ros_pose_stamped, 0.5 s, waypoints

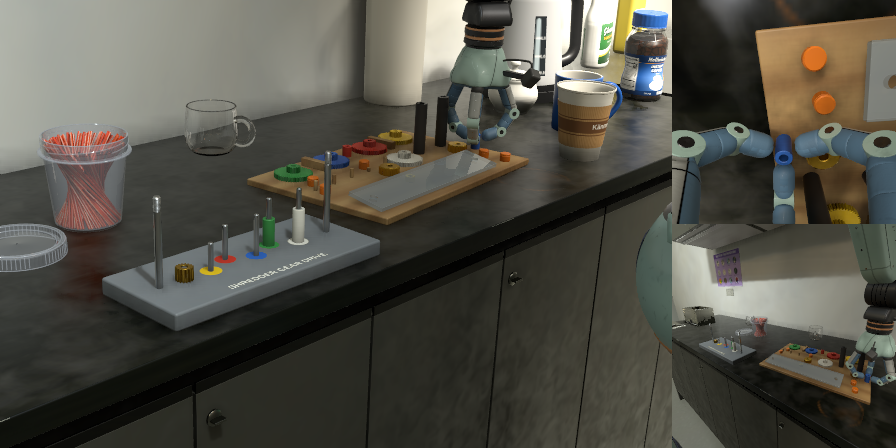R 502 -168 22, 1 0 -100, 43 90 0, 21, tips 0 -18 132, 16 9 132, -16 9 132. Base. Camera -505 1048 447, 69 -64 -34, -67 -74 3
pose: {position: {x: 0.5015, y: -0.1682, z: 0.0221}, orientation: {x: 0.221, y: 0.975, z: 0.000, w: 0.004}}
gripper: {position: 0.0206}
thumb: {thumb_x: 0.0000, thumb_y: -0.0183, thumb_z: 0.1319}
index: {index_x: 0.0159, index_y: 0.0094, index_z: 0.1323}
middle: {middle_x: -0.0157, middle_y: 0.0091, middle_z: 0.1322}
base: {forward: 0.0000, left: 0.0000, turn_left: 0.000}

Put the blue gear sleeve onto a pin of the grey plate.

pose: {position: {x: 0.5013, y: -0.1681, z: 0.0217}, orientation: {x: 0.221, y: 0.975, z: 0.000, w: 0.005}}
gripper: {position: 0.0093}
thumb: {thumb_x: 0.0000, thumb_y: -0.0124, thumb_z: 0.1324}
index: {index_x: 0.0104, index_y: 0.0056, index_z: 0.1324}
middle: {middle_x: -0.0102, middle_y: 0.0063, middle_z: 0.1323}
base: {forward: -0.0002, left: -0.0002, turn_left: 0.000}
